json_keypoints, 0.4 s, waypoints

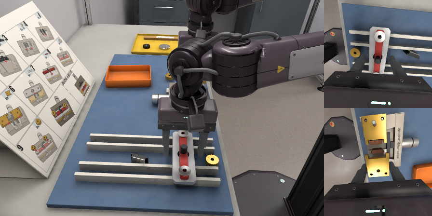R 420 -32 95, 0 0 -100, 100 2 0, 58. L 457 244 55, 0 0 -100, 100 1 0, 63. Base. Camera 490 641 450, 3 -81 -59, -100 -5 2
{"right": {"points": [420.1, -31.5, 214.6, 381.2, -32.1, 94.6, 458.9, -30.9, 94.6]}, "left": {"points": [457.0, 244.3, 174.6, 498.8, 244.4, 54.6, 415.4, 243.5, 54.5]}, "base": [0.0, 0.0, 0.000]}

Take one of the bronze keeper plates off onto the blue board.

{"right": {"points": [420.3, -58.1, 241.3, 386.4, -58.7, 121.4, 454.1, -57.6, 121.3]}, "left": {"points": [448.8, 202.5, 204.1, 494.1, 202.7, 84.1, 403.9, 201.7, 84.0]}, "base": [-0.1, -0.2, 0.000]}
